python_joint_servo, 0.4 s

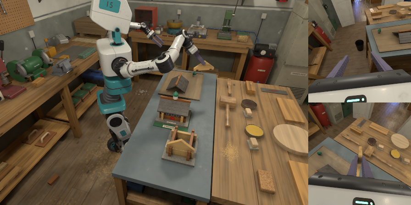R joints 120 48 -97 98 -104 81 60, 610 -274 320, 66 -11 -75, -17 -99 0, 15. L joints -36 113 18 74 -18 46 -68, 596 469 206, 64 -45 -62, -57 -82 0, 89. Torso joints 390. Base. Camera -136 -1342 881, 28 76 -59, 94 -34 1
right.servo_j([2.097, 0.843, -1.701, 1.715, -1.815, 1.410, 1.045])
right.gripper.move(0.015)
left.servo_j([-0.630, 1.976, 0.319, 1.288, -0.311, 0.796, -1.187])
left.gripper.move(0.089)
torso.move(0.390)
base.move(0.000, 0.000, 0.000)

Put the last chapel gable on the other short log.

right.servo_j([2.098, 0.845, -1.701, 1.718, -1.815, 1.410, 1.046])
right.gripper.move(0.000)
left.servo_j([-0.628, 1.977, 0.318, 1.290, -0.312, 0.793, -1.184])
base.move(0.000, 0.000, -0.234)
